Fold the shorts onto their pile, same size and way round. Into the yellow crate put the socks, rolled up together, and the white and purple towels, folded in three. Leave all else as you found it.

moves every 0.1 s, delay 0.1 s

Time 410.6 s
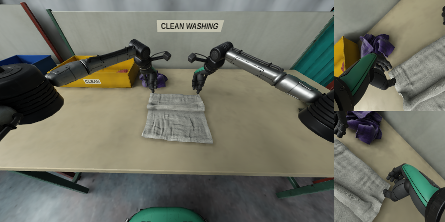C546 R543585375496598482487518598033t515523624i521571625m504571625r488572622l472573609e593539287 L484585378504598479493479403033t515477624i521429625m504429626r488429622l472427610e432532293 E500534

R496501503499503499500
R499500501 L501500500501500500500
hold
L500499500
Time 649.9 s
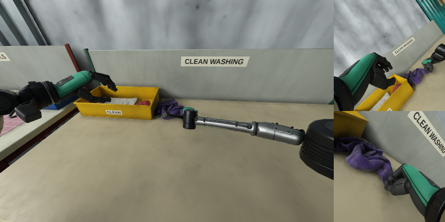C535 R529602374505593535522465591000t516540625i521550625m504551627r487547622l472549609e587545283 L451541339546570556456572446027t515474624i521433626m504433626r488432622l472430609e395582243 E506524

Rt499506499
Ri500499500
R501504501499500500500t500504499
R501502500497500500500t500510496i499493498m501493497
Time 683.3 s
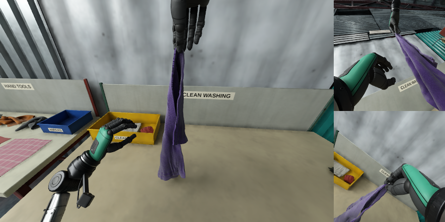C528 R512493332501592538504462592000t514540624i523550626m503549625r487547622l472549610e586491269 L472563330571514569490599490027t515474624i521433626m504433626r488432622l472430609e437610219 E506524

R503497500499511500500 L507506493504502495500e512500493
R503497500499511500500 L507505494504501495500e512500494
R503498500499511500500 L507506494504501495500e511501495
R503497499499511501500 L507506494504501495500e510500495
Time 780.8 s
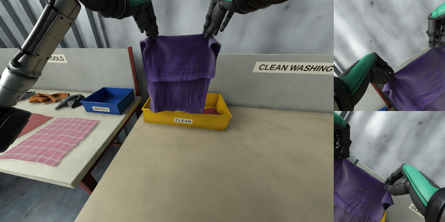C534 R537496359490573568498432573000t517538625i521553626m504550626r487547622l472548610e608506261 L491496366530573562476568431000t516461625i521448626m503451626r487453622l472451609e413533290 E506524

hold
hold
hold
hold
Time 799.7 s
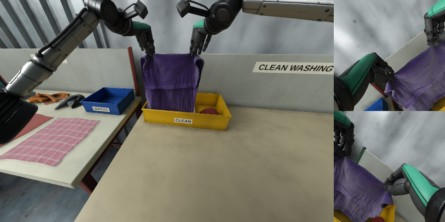C534 R531512378490587549498451587000t516537625i521552626m503550626r487547622l472548610e592501271 L485512386525587543468550419000t516461625i520448626m503451626r487453622l472451609e417529292 E506524

L500500499
hold
hold
hold
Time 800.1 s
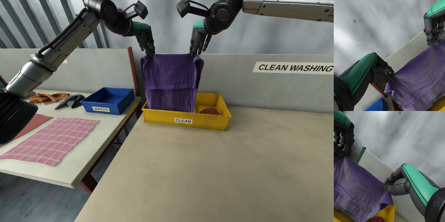C534 R531512378490587549498451587000t516537625i521552626m503550626r487547622l472548610e592501271 L485513386525587543468550419000t516461625i520448626m503451626r487453622l472451609e417529292 E506524

hold
hold
hold
hold
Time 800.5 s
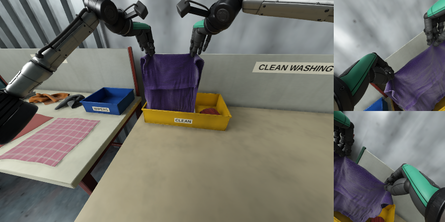C534 R531512378490587549498451587000t516537625i521552626m503550626r487547622l472548610e592501271 L485513386525587543468550419000t516461625i520448626m503451626r487453622l472451609e417529292 E506524

hold
hold
hold
hold
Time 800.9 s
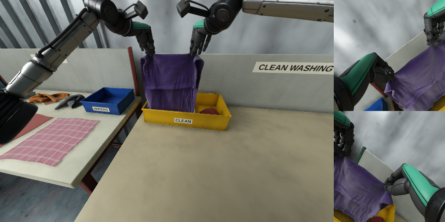C534 R531512378490587549498451587000t516537625i521552626m503550626r487547622l472548610e592501271 L485512386525587543468550419000t516461625i520448626m503451626r487453622l472451609e417529292 E506524

hold
hold
hold
hold
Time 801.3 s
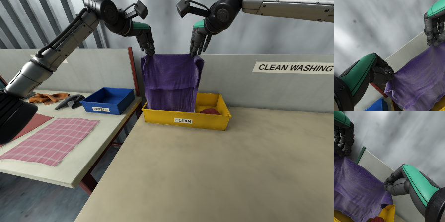C534 R531512378490587549498451587000t516537625i521552626m503550626r487547622l472548610e592501271 L485512386525587543468550419000t516461625i520448626m503451626r487453622l472451609e417529292 E506524

hold
hold
hold
hold
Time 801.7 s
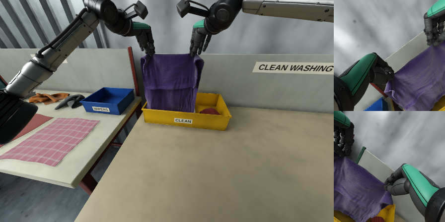C534 R531512378490587549498451587000t516537625i521552626m503550626r487547622l472548610e592501271 L485512386525587543468550419000t516461625i520448626m503451626r487453622l472451609e417529292 E506524

hold
hold
hold
hold
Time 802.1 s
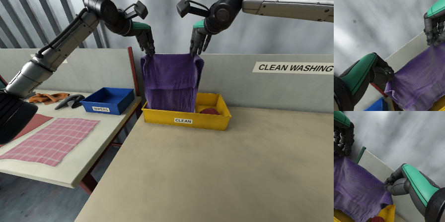C534 R531512378490587549498451587000t516537625i521552626m503550626r487547622l472548610e592501271 L485512386525587543468550419000t516461625i520448626m503451626r487453622l472451609e417529292 E506524

hold
hold
hold
hold
hold
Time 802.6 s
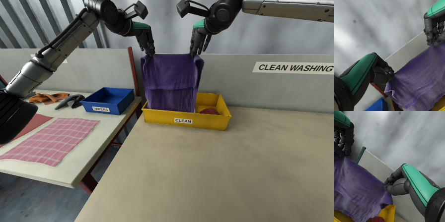C534 R531512378490587549498451587000t516537625i521552626m503550626r487547622l472548610e592501271 L485512386525587543468550419000t516461625i520448626m503451626r487453622l472451609e417529292 E506524

hold
hold
hold
hold
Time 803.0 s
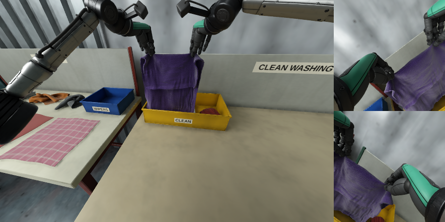C534 R531512378490587549498451587000t516537625i521552626m503550626r487547622l472548610e592501271 L485512386525587543468550419000t516461625i520448626m503451626r487453622l472451609e417529292 E506524

hold
hold
hold
hold
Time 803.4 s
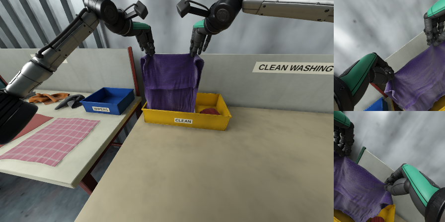C534 R531512378490587549498451587000t516537625i521552626m503550626r487547622l472548610e592501271 L485512386525587543468550419000t516461625i520448626m503451626r487453622l472451609e417529292 E506524

hold
hold
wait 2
R500502499 L500502499
R500505498 L500505498
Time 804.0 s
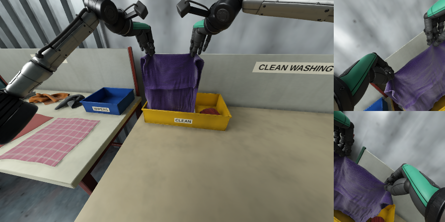C534 R531512378490587549498451587000t516537625i521552626m503550626r487547622l472548610e592501271 L485512386525587543468550419000t516461625i520448626m503451626r487453622l472451609e417529292 E506524

R500509497 L499509497
R500511496 L499511496
R499514497 L499514497
R500516498 L500516498
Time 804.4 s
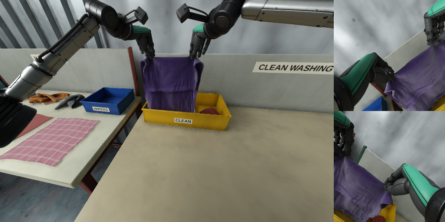C534 R530515377490587549498451587000t516537625i521552626m503550626r487547622l472548610e594502271 L484516385525587543468550419000t516461625i520448626m503451626r487453622l472451609e416531291 E506524

R500518499501500500500 L500517499
R500518499 L500518499501500500500
R500517500501500500500e503504500 L500516500
R501513501502500500500 L500514502502500499500
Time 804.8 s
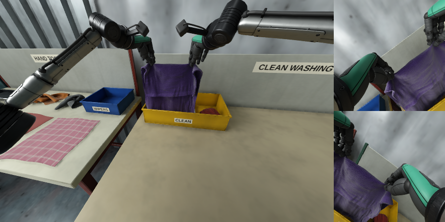C534 R530522376490586550498450586000t516537625i521552626m503550626r487547622l472548610e596505271 L484523384525586544468550419000t516461625i520448626m503451626r487453622l472451609e413535290 E506524

R501508506503500500500 L501508506502500498500
R502504511503500500500 L502504511503500498500
R503501516504500500500 L503501516504500499500
R504501518504500500500 L503501518504500499500
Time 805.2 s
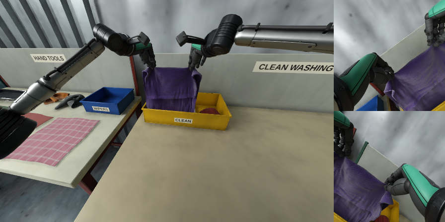C535 R531526379490584553498447585000t516537625i521552626m503550626r487547622l472548610e596507272 L485527387527584546469553421000t516461625i520448626m503451626r487453622l472451609e413538290 E506524

R503501518504500500500 L503501518504500498500e508499504
R502501517504500500500 L502501517504500498500
R502501515504500500500 L502500514504500499500
R502500512504500500500 L502500512503500499500
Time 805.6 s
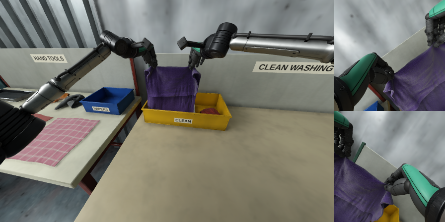C534 R532527386490582557498443582000t516537625i521552626m503550626r487547622l472548610e593509275 L486527395528581551470558424000t516461625i520448626m503451626r487453622l472451609e416538292 E506524

R502500510503500500500 L502500510502500499500
R502500507502500500500 L501500508502500499500
hold
R500499500501500500500 L500499501
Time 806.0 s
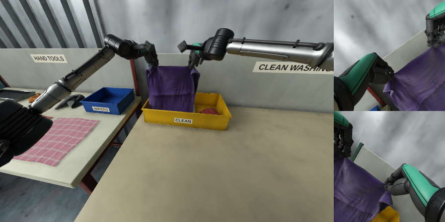C534 R533527391490579560498439580000t516537625i521552626m503550626r487547622l472548610e592511276 L487528399529579553471561426000t516461625i520448626m503451626r487453622l472451609e419538293 E506524

hold
hold
R500500500
hold
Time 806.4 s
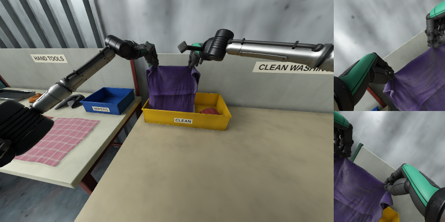C534 R533527391490579561498439579000t516537625i521552626m503550626r487547622l472548610e592511277 L487528400530579554471561426000t516461625i520448626m503451626r487453622l472451609e420538293 E506524

hold
hold
hold
hold
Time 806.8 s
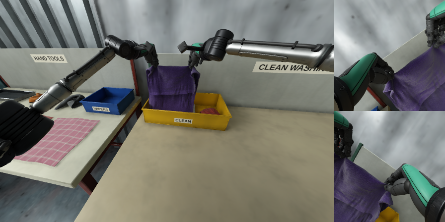C534 R533527392490579561498439579000t516537625i521552626m503550626r487547622l472548610e592511277 L487528400529579554471561426000t516461625i520448626m503451626r487453622l472451609e419538293 E506524

hold
hold
hold
hold
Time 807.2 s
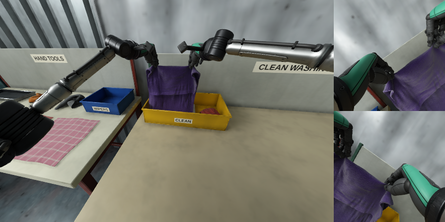C534 R533527392490579561498439579000t516537625i521552626m503550626r487547622l472548610e592511277 L487528400529579554471561426000t516461625i520448626m503451626r487453622l472451609e419538293 E506524

hold
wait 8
R500499500 L500499500
R501499504497500500500 L500498504497500501500
R502498509494500500500e487493504 L501497508495500502500
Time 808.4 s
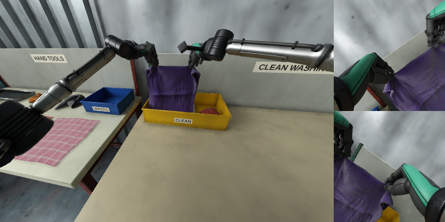C534 R533527392490579561498439579000t516537625i521552626m503550626r487547622l472548610e592511277 L487528400529579554471561426000t516461625i520448626m503451626r487453622l472451609e420538293 E506524

R502497511493500500500 L503497511494500503500
R502496511493500500500 L502498512493500503500
R502496511493501500500 L502496511493500503500
R501496510493500499500 L502496510494500503500
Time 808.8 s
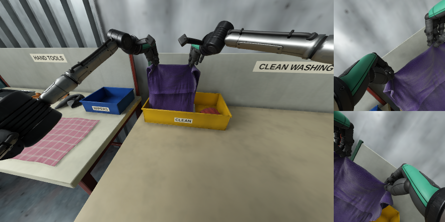C535 R534526395490584553498446584000t516537625i521552626m503550626r487547622l472548610e586509278 L487527403527584547469553421000t516461625i520448626m503451626r487453622l472451609e427534296 E506524

R500497506 L502498506496500502500
R500499502498500500500
hold
R500499499 L499498499
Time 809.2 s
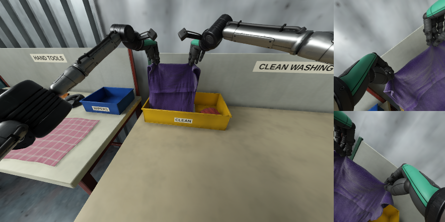C535 R534526398491588547498452588000t516537625i521552626m503550626r487547622l472548610e581509281 L488527406525588541468547418000t516461625i520448626m503451626r487453622l472451609e433529297 E506524

hold
hold
hold
hold
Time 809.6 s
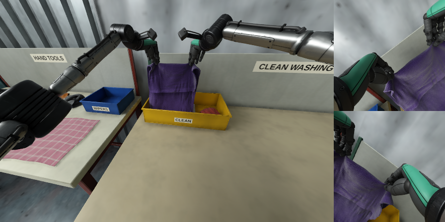C535 R534526398491588547498452588000t516537625i521552626m503550626r487547622l472548610e581509281 L488526406525588541468548418000t516461625i520448626m503451626r487453622l472451609e433529297 E506524

hold
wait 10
R500497502502500500500 L501500502502500499500
R501496505504500500500 L501500505504500499500
R502497508506500500500 L501502508505500498500
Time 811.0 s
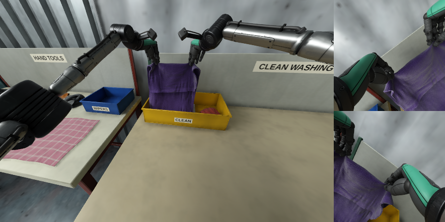C535 R534525398491587548498452588000t516537625i521552626m503550626r487547622l472548610e581509281 L488526406525587542468549419000t516461625i520448626m503451626r487453622l472451609e433530297 E506524

R502499509507500500500 L501503509506500497500
R501505507508500500500 L501508507507500497500
R501512505508500500500e506504500 L501512505507500497500
R501518503507500500500e508507500 L500516503507500497500
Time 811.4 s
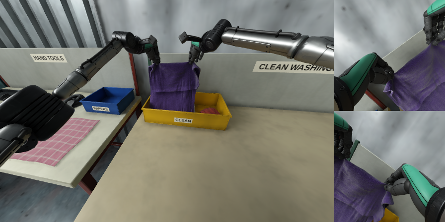C535 R534525402491582556498444583000t516537625i521552626m503550626r487547622l472548610e581511281 L488528410528583549470556423000t516461625i520448626m503451626r487453622l472451609e433533297 E506524

R501520503507500501500 L501518503507500497500
R500522503507500501500 L501520503507500497500
R501519505507500500500 L501517505507500497500e494512498
R501518506507500500500 L501516506506500497500
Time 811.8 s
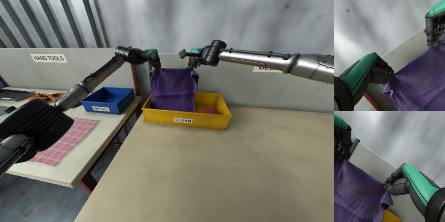C535 R535533404490576564498436577000t516537625i521552626m503550626r487547622l472548610e584515282 L489535412531576557472565429000t516461625i520448626m503451626r487453622l472451609e429540297 E506524

R501516506507500500500 L501515506506500497500
R501517506507500500500 L501517507506500497500
R502516507507500500500 L501516508506500497500
R502517508507500500500 L501516508506500498500
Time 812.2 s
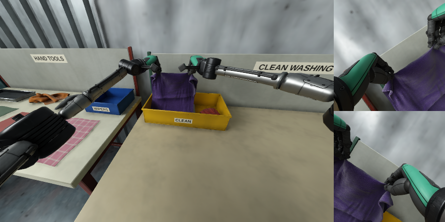C534 R535540407490570571498429570000t516537625i521552626m503550626r487547622l472548610e585523283 L489542415534570563475572435000t516461625i520448626m503451626r487453622l472451609e429545296 E506524

R501516509506500501500 L501516508506500498500
R501516509505500501500e493518504 L501515509505500498500
R501514510505500500500e491516504 L502515510504500498500
R502514510505500500500e491518504 L503514510504500498500
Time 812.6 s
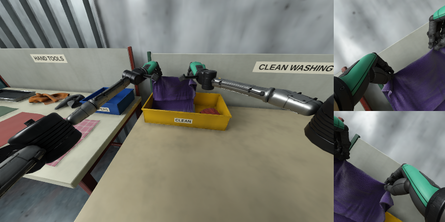C534 R536547411490564576499423564000t516538625i521552626m503550626r487547622l472548610e584532285 L489548419536564569477577441000t516461625i520448626m503451626r487453622l472451609e431549296 E506524

R501515510505500500500e489520504 L504516510504500498500
R502515509505500500500 L503517510504500498500e512479505
R501513508505500500500 L500514509504499499500e515479505
R502514507505500500500 L497514509504499499500e520490503
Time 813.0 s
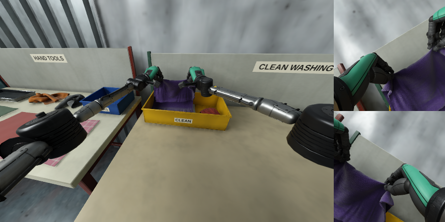C535 R536553415490559580498419559000t516538625i521552626m503550626r487547622l472548610e579539286 L491554423538558572479581445000t516461625i520448626m503451626r487453622l472451609e436545298 E506524

R501515507504500500500 L500516507503500499500
R501516507503500500500 L500519508502500499500
R501514506503500501500 L501516506502500499500
R501511504 L502511503
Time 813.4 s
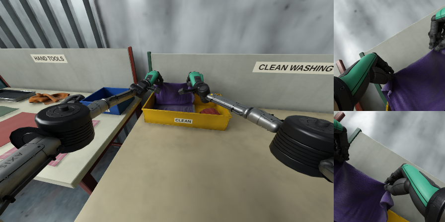C534 R537559418490554583498416555000t516538625i521553626m503550626r487547622l472548610e574546287 L490560426538554575480584449000t516461625i520448626m503451626r487453622l472451609e446543299 E506524

R501508502502500500500 L502507500
R500503500 L501503499501499500500
hold
hold
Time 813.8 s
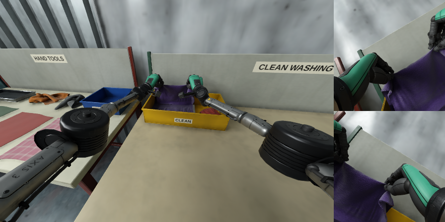C534 R537563420490552585499415553000t516538625i521553626m503550626r487547622l472548610e570549287 L491564427538553576481585451000t516461625i520448626m503451626r487453622l472451609e453547298 E506524

hold
hold
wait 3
R499498497498500500500 L498500499498500501500
R499497493495500500500 L498499495495500502500
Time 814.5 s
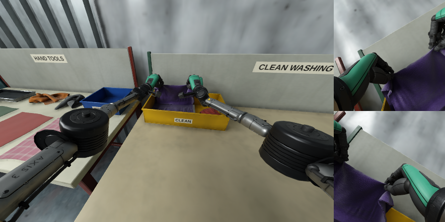C534 R537563420490552585499415553000t516538625i521553626m503550626r487547622l472548610e570549287 L491564427538553576481585451000t516461625i520448626m503451626r487453622l472451609e453547298 E506524

R498496489491500500500 L498496490492500503500e458485501
R497497487489499500500 L501495485490501504500e459490498
R497497487489499500500 L505496484490502505500e471506496
R499499489490499500500 L501496487492501504500e481519495
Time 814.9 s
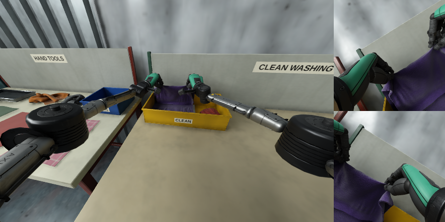C534 R536562415489562578499422562000t516538625i521552626m503550626r487547622l472548610e577544286 L491564423535563569477578441000t516461625i520448626m503451626r487453622l472451609e440542299 E506524

R499499491491500500500 L495495492493499504500e488518495
R499501491491500500500 L493497492493498504500e490511496
R498505488489499500500 L497503488491499505500e490505497
R498508487488499501500 L498507487490499505500
